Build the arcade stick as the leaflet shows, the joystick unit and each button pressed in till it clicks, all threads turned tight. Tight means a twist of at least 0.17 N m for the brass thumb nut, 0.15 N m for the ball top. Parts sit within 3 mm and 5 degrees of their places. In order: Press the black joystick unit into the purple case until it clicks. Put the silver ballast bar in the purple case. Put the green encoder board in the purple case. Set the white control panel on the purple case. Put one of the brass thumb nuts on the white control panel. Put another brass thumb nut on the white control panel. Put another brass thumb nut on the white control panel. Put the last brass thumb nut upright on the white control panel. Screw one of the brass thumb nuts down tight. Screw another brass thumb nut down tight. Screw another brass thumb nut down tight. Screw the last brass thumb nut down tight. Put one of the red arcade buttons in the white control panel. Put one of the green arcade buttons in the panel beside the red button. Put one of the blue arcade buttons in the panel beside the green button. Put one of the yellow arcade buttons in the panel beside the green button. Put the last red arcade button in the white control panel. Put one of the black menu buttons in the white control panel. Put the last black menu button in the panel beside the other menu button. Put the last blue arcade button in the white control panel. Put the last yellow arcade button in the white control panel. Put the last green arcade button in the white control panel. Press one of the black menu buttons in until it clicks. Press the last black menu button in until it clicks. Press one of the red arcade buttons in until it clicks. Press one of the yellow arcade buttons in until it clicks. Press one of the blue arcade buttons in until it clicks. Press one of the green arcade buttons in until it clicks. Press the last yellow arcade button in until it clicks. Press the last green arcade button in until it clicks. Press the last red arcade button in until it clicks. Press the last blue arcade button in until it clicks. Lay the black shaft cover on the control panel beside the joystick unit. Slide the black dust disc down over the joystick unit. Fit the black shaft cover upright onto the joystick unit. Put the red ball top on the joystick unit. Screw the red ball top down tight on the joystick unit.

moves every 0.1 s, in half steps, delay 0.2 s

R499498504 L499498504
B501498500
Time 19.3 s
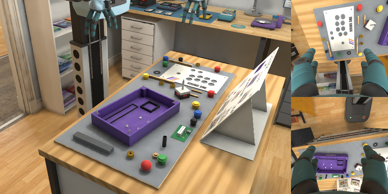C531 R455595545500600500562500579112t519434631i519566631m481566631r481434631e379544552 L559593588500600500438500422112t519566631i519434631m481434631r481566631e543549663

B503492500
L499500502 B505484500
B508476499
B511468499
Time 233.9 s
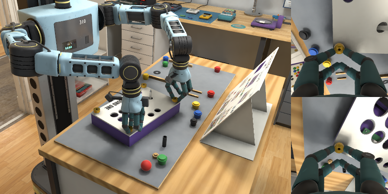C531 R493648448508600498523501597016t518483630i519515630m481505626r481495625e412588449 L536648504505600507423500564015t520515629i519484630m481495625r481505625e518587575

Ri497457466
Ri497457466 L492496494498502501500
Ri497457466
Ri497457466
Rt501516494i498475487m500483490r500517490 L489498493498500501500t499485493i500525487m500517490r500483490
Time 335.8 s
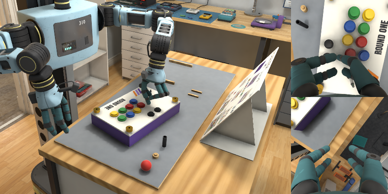C531 R437631428520598502512500401044t518470631i519530631m481530631r481470631e354592446 L502645488485596475417502555000t501500633i519487606m481488605r481513606e519593579

L494526506
L499516504
L503504501t500503501
L502490493
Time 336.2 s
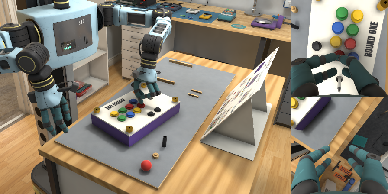C531 R437631428520598502512500401044t518470631i519530631m481530631r481470631e354592446 L498647490484595474417501555000t502496631i519487606m481488605r481513606e520594580

L489488464t499505501
L475492437t499504501
L473508444t500501500
L483520470t500499500
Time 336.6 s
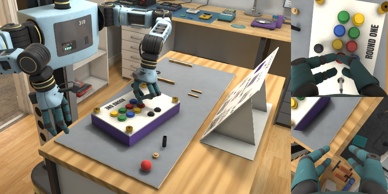C531 R438632428520598502512500401044t518470631i519530631m481530631r481470631e354593446 L497646485484596476417500555000t501500632i519487606m481488605r481513606e518594574

L495520493
hold
L504504501500500500500t500502501
L500492494t500503501
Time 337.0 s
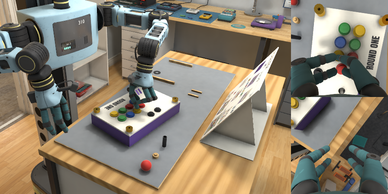C531 R437631429520598502512500401044t518470631i519530631m481530631r481470631e354592446 L495647481484595475417501555000t501497631i519487606m481488605r481513606e516594570

L479490471t500503501
L457494452t500502501
L458506460t500501500
L476518481t500499500
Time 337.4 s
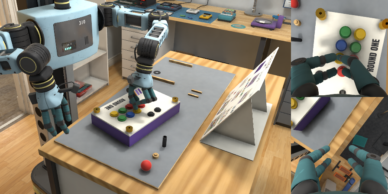C531 R438632428520598502512500401044t518470631i519530631m481530631r481470631e354593446 L492646476484596476417500555000t501500633i519487606m481488605r481513606e513594566

L493520498
L501516502
L502502499t500503501
L504490499t500504502
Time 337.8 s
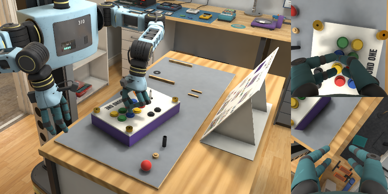C531 R437631429520598502512500401044t518470631i519530631m481530631r481470631e354592446 L488647474484595475417501555000t501496631i519487606m481488605r481513606e511595563

L502488499t500504502
Lt500503501
Lt500500499
Lt500499499
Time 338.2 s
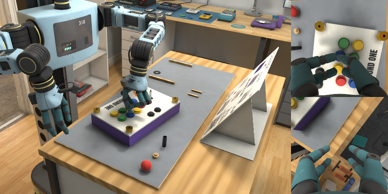C531 R438632428520598502512500401044t518470631i519530631m481530631r481470631e354593446 L489646473484596475417500555000t501501633i519487606m481488605r481513606e511594563

L499498504
L496500499
L471500479
L450502461
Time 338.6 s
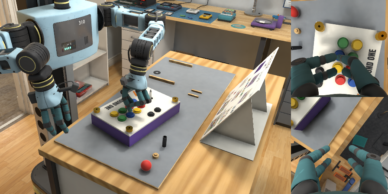C531 R438632428520598502512500401044t518470631i519530631m481530631r481470631e354592446 L489646473484596475417500555000t501500632i519487606m481488605r481513606e511594563

L453512464
L474522482
L493520498
hold
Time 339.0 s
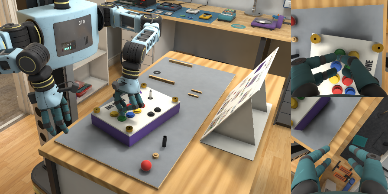C531 R437632428520598502512500401044t518470631i519530631m481530631r481470631e354592446 L481647467484596475417500555000t501498631i519487606m481488605r481513606e506594556

L503502501
L498490505
L473488525
L447492549t500503501e520486525
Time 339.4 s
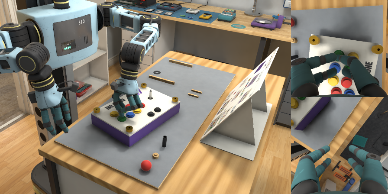C531 R438632428520598502512500401044t518470631i519530631m481530631r481470631e354593446 L481647467484596475417501555000t501498631i519487606m481488605r481513606e506594556

L453506547t500501501e516494522
L474520528e508504510
L493522509t500499500e498508501
Re504498501 L499516504t499503501
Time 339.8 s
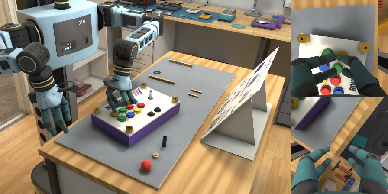C531 R437631428520598502512500401044t518470631i519530631m481530631r481470631e354593446 L474647473484595474417501555000t502497632i519487606m481488605r481513606e509593560

L501502504
L508488505t499506502
L531488527t499507502
L550492546t499506502
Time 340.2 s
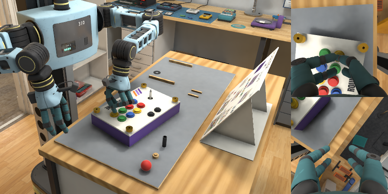C531 R438632428520598502512500401044t518470631i519530631m481530631r481470631e354592446 L474647474484595475417501555000t502497632i519487606m481488605r481513606e509592560

L545508543t500501500
L524520525t500499500
L507522508t500498499
L503518501t499499499
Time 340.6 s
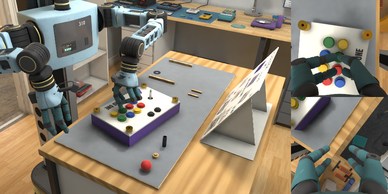C531 R438631428520598502512500401044t518470631i519530631m481530631r481470631e354592446 L481647480484595474417501555000t502501633i519487606m481488605r481513606e514592567

L506504500
L510492505
L529490528t498500500
L544494552
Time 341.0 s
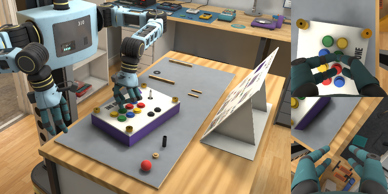C531 R438632428520598502512500401044t518470631i519530631m481530631r481470631e354592446 L481647480484595475417500555000t502500632i519487606m481488605r481513606e514593567

L537506550t499500500
L519520529t500501500
L505520509t500501500
hold
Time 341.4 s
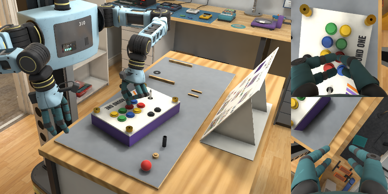C531 R438631429520598502512500401044t518470631i519530631m481530631r481470631e354592446 L487647487484595474417501555000t501498632i519487606m481488605r481513606e518593575

L504502501
L507490508
L518490538t499504501
L524494568
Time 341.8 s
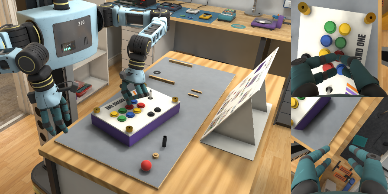C531 R438632428520598502512500401044t518470631i519530631m481530631r481470631e354592446 L488647487484595475417500555000t502499632i519487606m481488605r481513606e518593575

L519508563t499500500
L509520537t500499500
L502520512
hold
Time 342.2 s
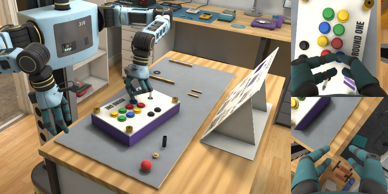C531 R438631429520598502512500401044t518470631i519530631m481530631r481470631e354592446 L491647496484595474417501555000t502499632i519487606m481488605r481513606e521593584

L504504501
L504490501
L504488501t498504501
hold
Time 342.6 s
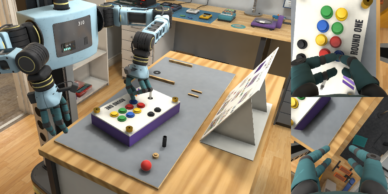C531 R438632428520598502512500401044t518470631i519530631m481530631r481470631e354592446 L491647497484595475417500555000t502499632i519487606m481488605r481513606e521593584

Lt499500500
Lt500499500
hold
hold
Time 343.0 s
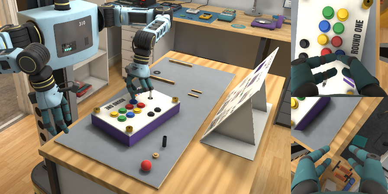C531 R438631428520598502512500401044t518470631i519530631m481530631r481470631e354592446 L491645497484596475417501555000t501500633i519487606m481488605r481513606e521593584

hold
L499500503
L499500503
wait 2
Lt501503501i500498503m500498503r500502503
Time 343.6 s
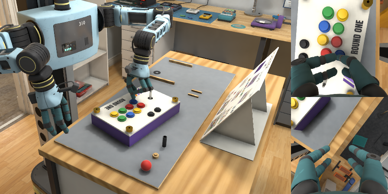C531 R438632428520598502512500401044t518470631i519530631m481530631r481470631e354592446 L491646496484596475417500555000t501500633i519487606m481488605r481513606e521593584

Lt505519505i500488515m500488515r500512515
Lt510541505i500468525m500468525r500532525
Lt514555500i500456523m500456524r500544523
Lt512548495i500461514m500460514r500539514
Lt508531493i500475504r500525504
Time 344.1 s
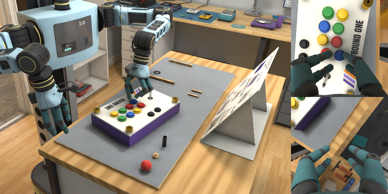C531 R438632428520598502512500401044t518470631i519530631m481530631r481470631e354592446 L491646496484596475417500555056t510535639i519463628m481464628r481537628e521593584

Lt505515495i500485499m500484499r500515499
Lm500492499
hold
R510496505t500505500i500495500m500495500r500506500 L499490503
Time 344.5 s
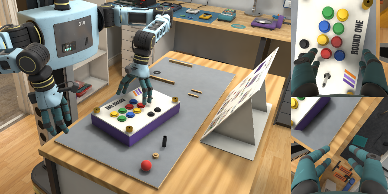C531 R438632428520598502512500401044t518470631i519530631m481530631r481470631e354592446 L491646496484596475417500555112t518566632i519436632m481435632r481564632e521593584

R527492509499500498500 L499474504
R554494515499502496500t500505500i500495500 L503458514
R581498520497506492500t500505500i500494500m500496500r500505500 L507448531
R603506527498508490500i500495499m500496500r500505499 L514452552502500499500
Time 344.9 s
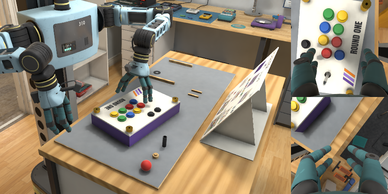C531 R442631429521598502511500401035t518474631i519526631m481526631r481475631e357592445 L491642497484596475417501555112t519566631i519435631m481434631r481565631e521591585

R615510531497510486500t500514496i500479493m500479494r500522493 L520462574
R622514531498510484500t500505499i500492498m500493499r500508498 L523474587504498499500
R623516530498512482500t500499501i500502501m500501501r500497501 L525484593504498499500
R623520530499512479500t500494502 L524492596506498498500t500488500i500512500m500512500r500489500e500494587
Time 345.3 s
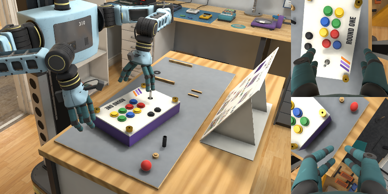C531 R462633433527596500506498400012t518484629i519513628m481513628r481489628e372591441 L495635508485596475416501555112t519566631i519434631m481434631r481565631e522589596

R623522530499512479500 L526498595506498498500
R623522530499512479500 L524502596506498498500i500511500r500489500
R622524531499514479500 L524506596506498500500t500491499i500510499m500510499r500490499
R621526529499512479500 L524510596508498499500t500490499i500511499m500510499r500490499
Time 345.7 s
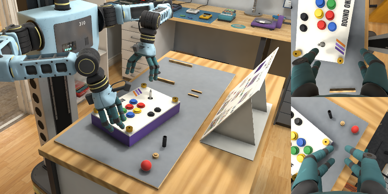C531 R485636438537593498498498400026t518479631i519521631m481521631r481479631e388592441 L499634525487596477416501554094t519555632i519445631m481445632r481555632e522589612

R621528529499512479500 L526514595508498497500t500489497i500511496m500511498r500489497
R618530528500510481500 L525516593t500488489i500512489m500511491r500488490
R611532526498508484500 L523518594506498498500t500483482i500517482m500515485r500485484
R595532523500506487500 L523520594508498497500t500486484i500514484m500516483r500485483
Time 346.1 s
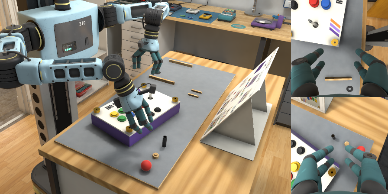C531 R507642443547588495491499400027t518478631i519521631m481521631r481478631e405595445 L504636542488597480415501553069t519542628i519458628m481456629r481543629e517591629

R572530517498506490500 L522522592508498497500t500495500i500509498m500511498r500490498
R546524511 L522524592508498497500t500499498i500503496m500502496r500497496
L522526590506498498500t500495497i500507497m500505498r500494498
L521530588506498498500t501485489i500519488m500519489r500481489
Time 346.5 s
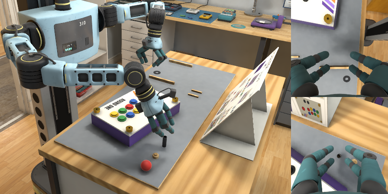C531 R522647447551586494487500401027t518478631i519521631m481521631r481478631e417598451 L509640558490598483414500552044t518531618i519471617m481470619r481530618e508595644

R497500499 L521534588506498498500t500499497i500500497m500502495r500499496
L520538586506498498500t500497498i500505496m500506496r500494496
L519544582505498496500t500507502i500490502m500491500r500509501
L518548574i500493502
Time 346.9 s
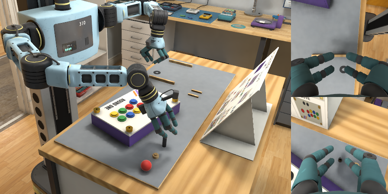C531 R523648447552585493487500401027t518478631i519521631m481521631r481478631e418599452 L513646574491598485414500551029t518524611i519479611m481478612r481522612e496597656

L515552560
Re503500503 L510548545e470506517
L506542528504498499500
L501530515
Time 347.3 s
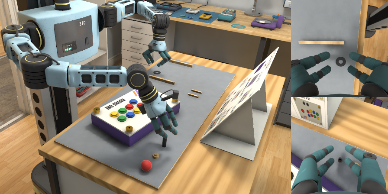C531 R523648447552585493487500401027t518478631i519521631m481521631r481478631e418599452 L516655586492599486413500550039t519527612i519472612m481472612r481527612e486597662

L498516505
hold
hold
hold
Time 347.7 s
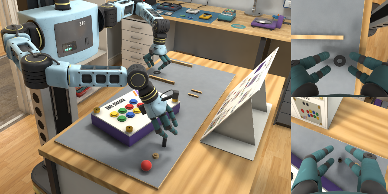C531 R523648447552585493487500401027t518478631i519521631m481521631r481478631e418599452 L517660587493599487413500549040t519528612i519472612m481472612r481528612e485597663

hold
hold
R495500498 L497498497
hold
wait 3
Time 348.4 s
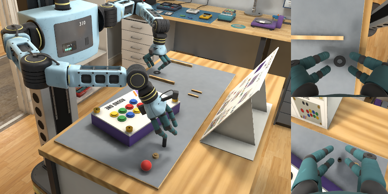C531 R523648446552585493487499401027t518478631i519521631m481521631r481478631e417599452 L517659587493599487413500549040t519528612i519472612m481472612r481528612e486597662

R497524497
R497548497
R495552498
R496536499
hold
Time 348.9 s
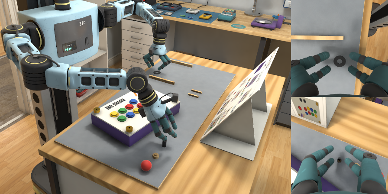C531 R523653446552585493487500401027t518478631i519521631m481521631r481478631e418602452 L517659587493599487413500549040t519528612i519472612m481472612r481528612e486597662

hold
hold
R497500499t500505500i500495500m500495500r500506500
hold
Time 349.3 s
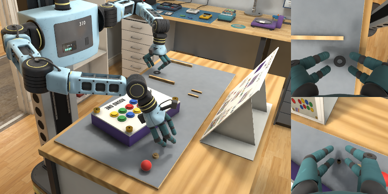C531 R523656446552585493487499401027t518478631i519521631m481521631r481478631e418603452 L517659587493599487413500549040t519528612i519472612m481472612r481528612e486597662

Rt500505500i500495500m500495500
R498500501t500505500i500495500m500495500r500505500
Rt500508497i500487495m500487495r500513495
Rt500502500i500497500m500498500r500502500
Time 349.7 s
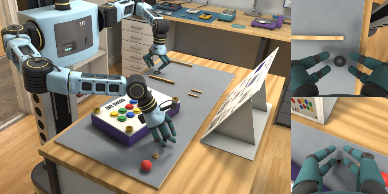C531 R523657446552585493487500401016t518484631i519516631m481516631r481484631e418603452 L517659587493599487413500549040t519528612i519472612m481472612r481528612e486597662

Rt500509496i500485493m500485493r500516493
Rt500515493i500478488m500474486r500527485
Rt500498501i500504501m500500501r500500501
Rt500494503i500509504m500502501r500499501
